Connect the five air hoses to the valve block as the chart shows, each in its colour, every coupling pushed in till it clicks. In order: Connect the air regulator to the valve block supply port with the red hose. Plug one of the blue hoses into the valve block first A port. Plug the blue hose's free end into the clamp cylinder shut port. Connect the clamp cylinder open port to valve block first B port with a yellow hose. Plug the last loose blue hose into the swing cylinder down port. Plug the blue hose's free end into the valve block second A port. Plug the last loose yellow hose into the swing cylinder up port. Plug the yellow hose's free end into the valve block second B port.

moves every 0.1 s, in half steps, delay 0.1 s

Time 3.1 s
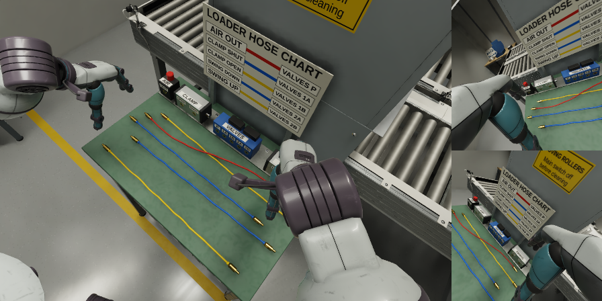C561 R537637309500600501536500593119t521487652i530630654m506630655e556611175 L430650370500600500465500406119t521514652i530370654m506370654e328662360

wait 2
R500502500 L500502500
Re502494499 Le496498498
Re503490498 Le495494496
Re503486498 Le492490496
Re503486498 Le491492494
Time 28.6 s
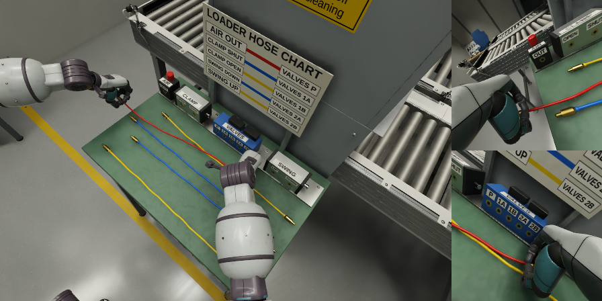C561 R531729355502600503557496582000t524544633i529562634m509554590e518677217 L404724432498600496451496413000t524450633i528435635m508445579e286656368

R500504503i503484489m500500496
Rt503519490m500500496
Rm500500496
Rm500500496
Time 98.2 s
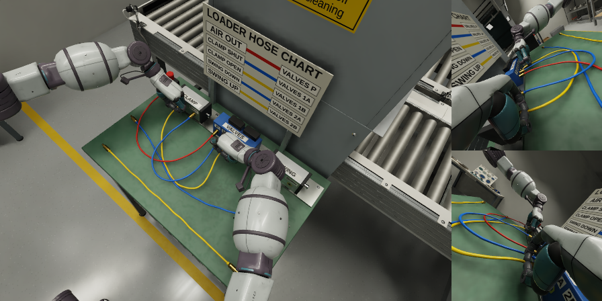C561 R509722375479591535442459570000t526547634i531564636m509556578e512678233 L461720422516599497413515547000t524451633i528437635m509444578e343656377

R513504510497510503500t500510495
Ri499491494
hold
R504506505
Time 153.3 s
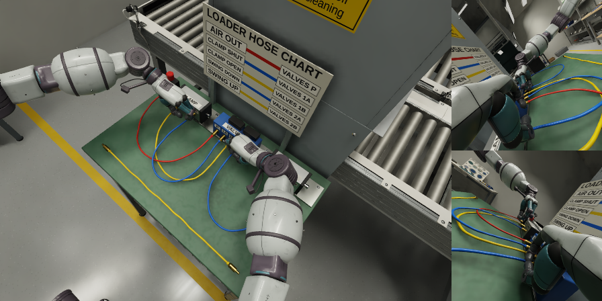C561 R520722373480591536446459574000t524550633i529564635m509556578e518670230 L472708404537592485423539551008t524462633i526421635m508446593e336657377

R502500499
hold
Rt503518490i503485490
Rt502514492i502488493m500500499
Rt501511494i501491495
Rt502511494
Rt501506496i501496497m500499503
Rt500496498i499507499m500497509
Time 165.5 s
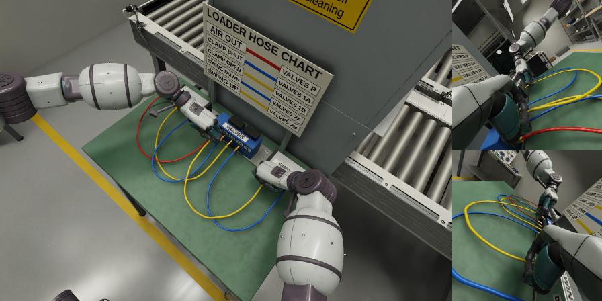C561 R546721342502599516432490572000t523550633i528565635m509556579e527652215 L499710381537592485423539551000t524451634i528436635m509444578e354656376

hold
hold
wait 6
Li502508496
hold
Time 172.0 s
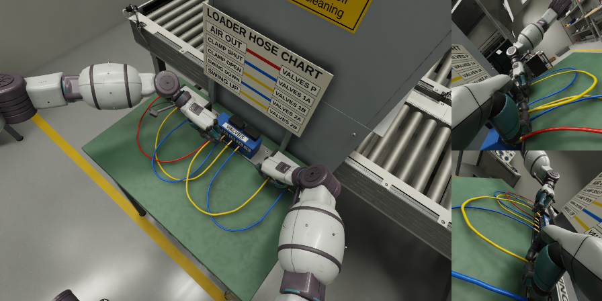C561 R551722346501599516432490572000t524544634i527573635m509555588e526653222 L499710381537592485423539551000t524451634i528435636m509444579e354656375

Rt500498499i500502500
Rt500501499i500499500
hold
Ri500499500
hold
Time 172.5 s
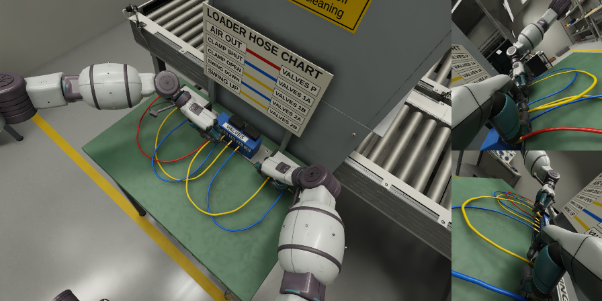C561 R551722346502599516432490572009t524538633i526579635m509555593e526653222 L499710381537592485423539551000t524451634i528435636m509444579e354656375

hold
R499480496e506484492 L510500484503500503500
R497458490e511474483 L520498465504502507500
R494434481498498501500e512466480 L532494442506506513500t501489494i501510494e540462500
R494428471494494502500e512464480 L542492425510508521500t502487493i502512493e561448498
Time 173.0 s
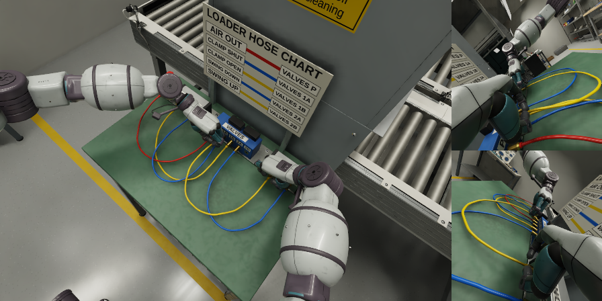C561 R550716345502599516431490572009t524538633i526579635m509555593e527650220 L501710377533593486422535552000t524451634i528435636m509444579e356654376

R514434457490492501500e512462480 L555492417512508527500t502489494i502510494e586438490
R538454439487492500500e509468479 L564496415515510530500t502487493i502512493e607434478
R554474431488492502500e507476484 L575496415515510530500t502487493i502511493e622438462
R561492427488492502500e504484489 L575504421513510528500t501489494i500509495m500501502e626452451
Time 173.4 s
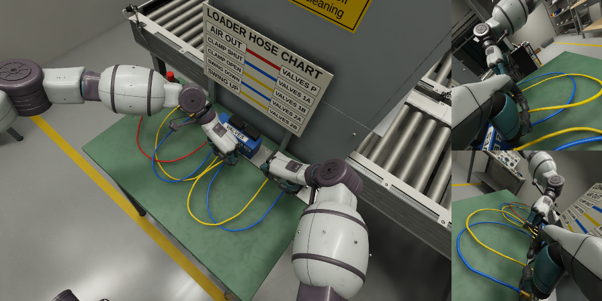C561 R554703334501600509428494569009t524538633i526579635m509555593e530642215 L513710359514599493422515560000t525451634i531435636m509444579e374642373

R557512434487492500500e502494496 L556536439512506521500m500501503
R549520443490494501500 L537558463508504512500t501489494m500501504
R536524456492496499500 L517568486t505488494i502511493
R530524467494496500500 L503562497501500502500i503512492
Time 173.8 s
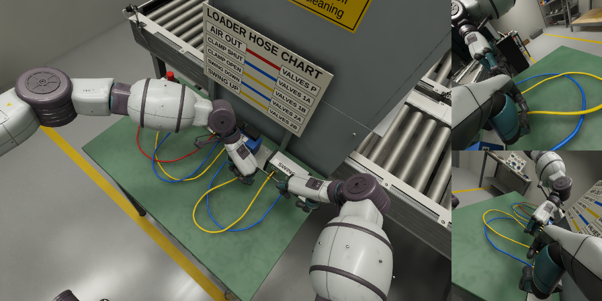C561 R565705321500600503424498566009t524538633i526579635m509555593e530641212 L523716348500600499423501564000t520452634i527434637m509445582e396638363

R522520476 L498546501t506487493
R516514481 L499532498m500500499
R507508489 L500516497t505489494i502510493m500500497e502504499
hold
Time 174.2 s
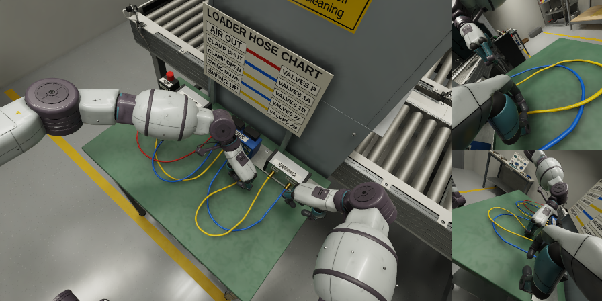C561 R570709315500600501423499564009t524538633i526579635m509555593e530643212 L523728347499600500423500564000t520452634i528434637m509445582e398645360

R500500500 Lt505488494i502511493m500499497
Lt505489495i502510494
hold
Lt505488494i502511493
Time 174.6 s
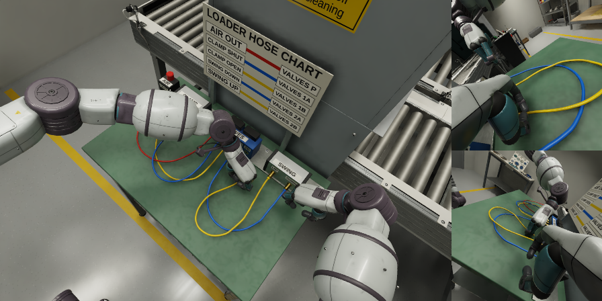C561 R570709315500600501423499564009t524538633i526579635m509555593e530643212 L523728347500600500423500564000t520452634i527434636m509444579e398645360

L501502502t505493496i502505495m500501503
Lt504503499i500495498m500502509
Lt503510500i499488499m500500510
Lt503512501i498488500m500500508
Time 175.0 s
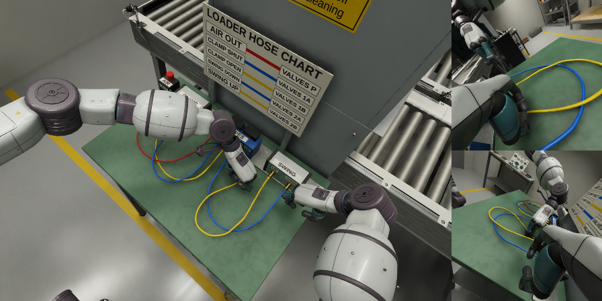C561 R570709315500600500423500564009t524538633i526579635m509555593e530643212 L523728348500600500423500564000t522453632i528432634m509446585e398645360

Lt502510501i498491501m500500506
Lt501504500i499497500
Lt501500500
Lt500499500
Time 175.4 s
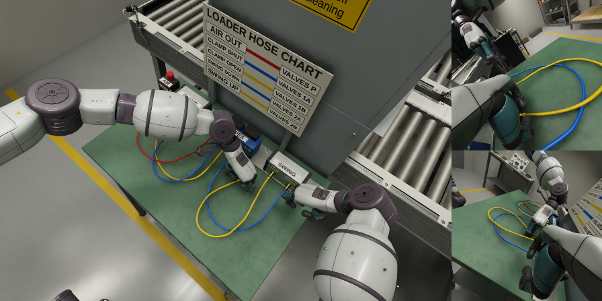C561 R570709315500600500423500564009t524538633i526579635m509555593e530643212 L523728348500600500423500564010t524464633i526421635m509446592e398645360

hold
hold
hold
R485498513 L499476498
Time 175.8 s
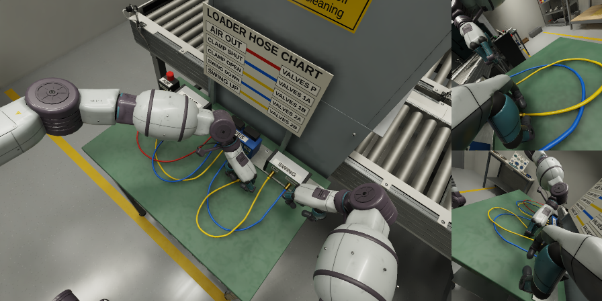C561 R570709315500600500423500564009t524538633i526579635m509555593e530643212 L523728348500600500423500564009t524463634i526421635m509446593e398645360

R469494526e500492506 L495450497
R457490536e499490511 L485424497499500496500
R451488541e498494510 L473418505496498493500
R442492546e499498514 L453434534494496490500
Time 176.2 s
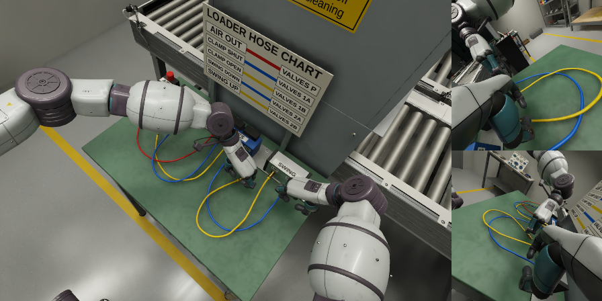C561 R563708321500600500423500564009t524538633i526579635m509555593e530642213 L522716347502600500423501564009t524463634i526421635m509446593e395639363

R442492549 L436456564491494486500
R443494551 L429472583490494482500e394514545
R443496551 L427480588489494481500e395524537
R443500548 L427486588488492479500e397534530
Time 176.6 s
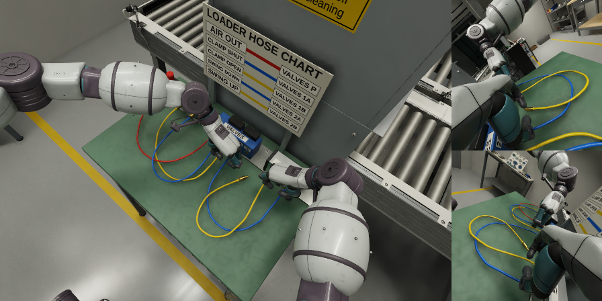C561 R552706330500600500423500564009t524538633i526579635m509555593e529641217 L511707358511599496422512561009t524463634i526421635m509446593e376637373

R445504546500500500500 L429490586488492479500e400540521
R448508544 L429498586490494479500e407546513
R452508543 L430504585492494481500e417546507
R457512536 L434510582491494484500e430542501
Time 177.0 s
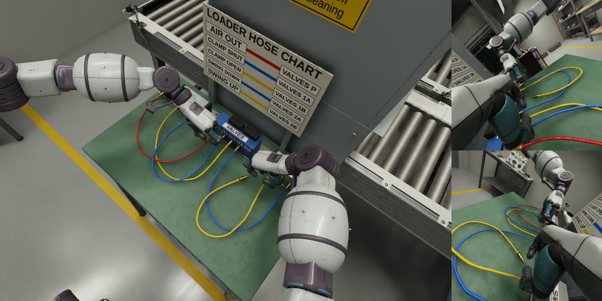C561 R539707342500600500423500564009t524538633i526579635m509555593e528642223 L494704379529595489422530555009t524463634i526421635m509446593e354645378

R463514531 L440514574492496488500e446536498
R471512525 L449516561495498491500e462524498
R477512519 L462516548
R483506514 L473510536
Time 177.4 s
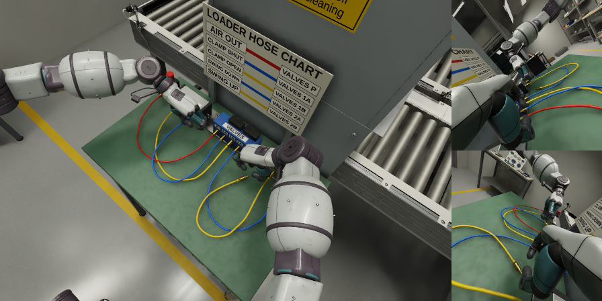C561 R532710348500600500423500564009t524538633i526579635m509555593e526643228 L483706392537592485423539551009t524463634i526421635m509446593e342652378

R488506510 L482508523
R494504505 L491506511
hold
hold
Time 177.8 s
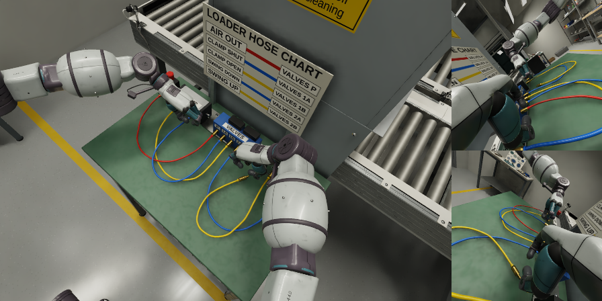C561 R529711350500600500423500564009t524538633i526579635m509555593e525644230 L479708398537592485424539551009t524463634i526421635m509446593e340654378

hold
hold
R495512497500514500500
R486524493500528500500
R485528492500534500500
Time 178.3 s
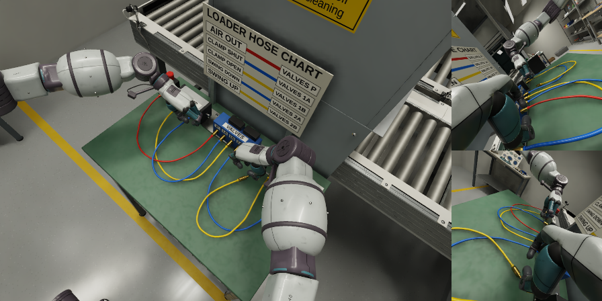C561 R529713350500600500428500569009t524538633i526579635m509555593e526645228 L479708398537592485423539551009t524463634i526421635m509446593e340653378

R489522493501534502500e510498460
R490522495501534502500
R490526495500532500500
R489532496500530500500
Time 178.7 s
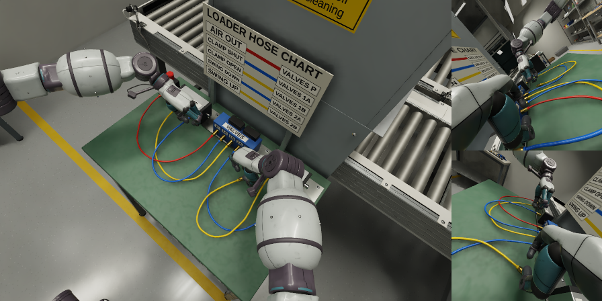C561 R526718349500600500448500585009t524538633i526579635m509555593e528645220 L479708398537592485423539551009t524463634i526421635m509446593e340653378

R492534496502526499500
R495538497502516499500
R495540497
R499534498e498512501
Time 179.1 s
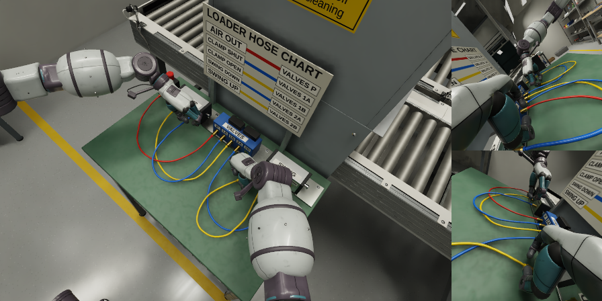C561 R524725348500600500462500592009t524538633i526579635m509555593e529646216 L479708398537592485423539551009t524463634i526421635m509446593e340653378

R500524500e498506504
R500512500
hold
hold
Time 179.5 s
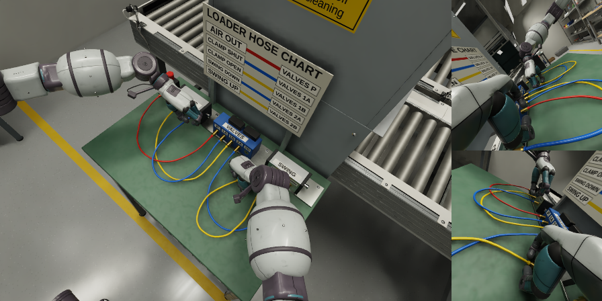C561 R524729348500600500462500592009t524538633i526578635m509555593e528648216 L479708398537592485423539551009t524463634i526421635m509446593e340653378

hold
Rt500501500i500499501
R500504500t500504500i500496501
R500506500
Rt500504500i501495500
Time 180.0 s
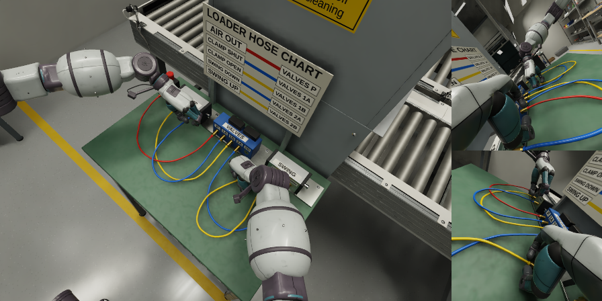C561 R524729348500600500462500592005t524540634i526576635m509555593e528648216 L479708398537592485423539551009t524463634i526421635m509446593e340653378

Rt500503500i501495501
Rt500503500
Rt500503500i500496501
Rt500504500i500496501
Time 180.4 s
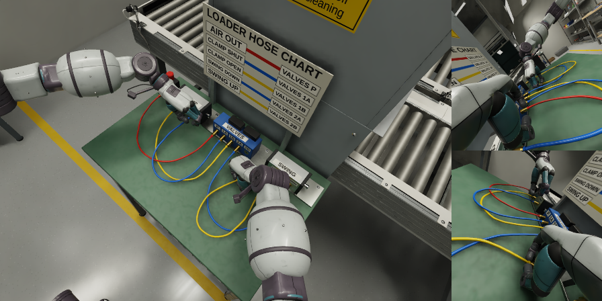C561 R524729348500600500462500592000t524544634i528570635m509555593e528648216 L479708398537592485423539551009t524463634i526421635m509446593e340653378

Rt500500499i500495500
Rt500500499i499500500
Rt500508496i501494497m500500498
R500506500t502516493i503488493m500499496
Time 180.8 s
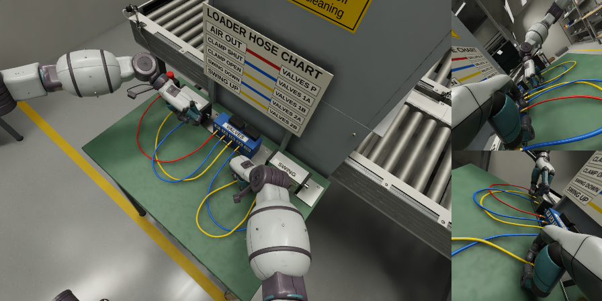C561 R524729348500600500462500592000t524544633i527568635m509555593e528648217 L478708398537592485423539551009t524463634i526421635m509446593e340653378

Rt503520490i504483490
Rt502518490m500500496
Ri501485491m500500496
Rt503514492i503488493m500500496
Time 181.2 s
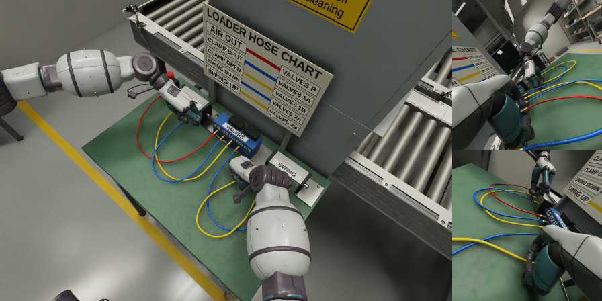C561 R524730348500600500462500592000t524550632i528564633m509554588e528648217 L479708398537592485423539551009t524463634i526421635m509446593e340653378

R502498499t503513493m500500496
R502484499504496502500t502512494i502490495m500500496
R500466500510492505500t502510495i502491496m500500496
R496454501516486507500t502506497i501494498m500500496
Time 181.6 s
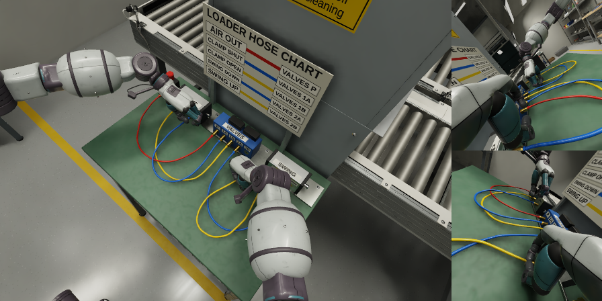C561 R524728348499600502460498592000t524549632i528564633m509554583e528649216 L479708398537592485423539551009t524463634i526421635m509446593e340653378

R493450504522482510500t501507497
R494454508525480511500t501509496i500492496m500501498e499522483 L500500500
R493460514526478512500t502512494i501490494m500502498e495528494
R491462521526478512500t502513493i502488493e491534502
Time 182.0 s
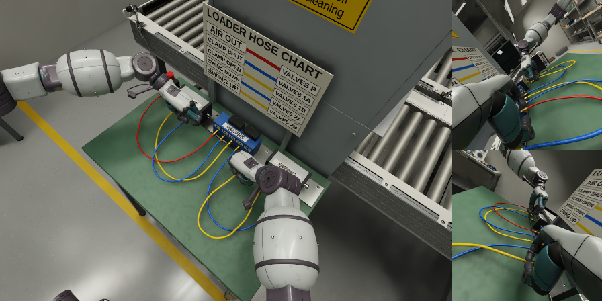C561 R523717350492598518449480584000t524549633i529564634m509555579e528652211 L479708398537592485423539551009t524463634i526421635m509446593e340653378

R489470525526478512500t502515492i501486492e488538513
R493490532523480512500t502517490i501485490
R500514537519484510500t503518490i502484490
R506536535511490507500
